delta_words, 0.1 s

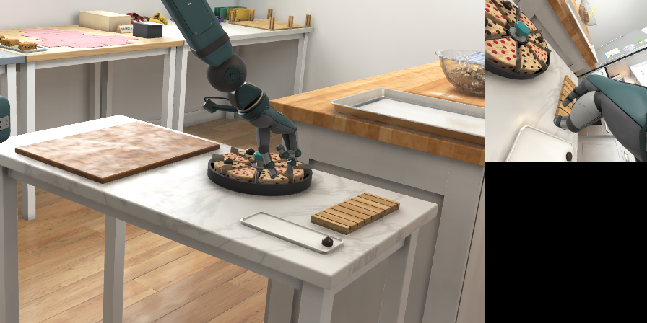R 114 437 1370, 21 96 -17, 80 -6 60, 14, tips 15 26 124, 15 68 125, 6 44 74. Base. Camera 534, 2 30 95, 100 -8 0

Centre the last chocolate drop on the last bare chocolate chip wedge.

R right 30 up 3 near 57 tipaway 4 cw 12 tipleft 4t500500500i500500500m500500500
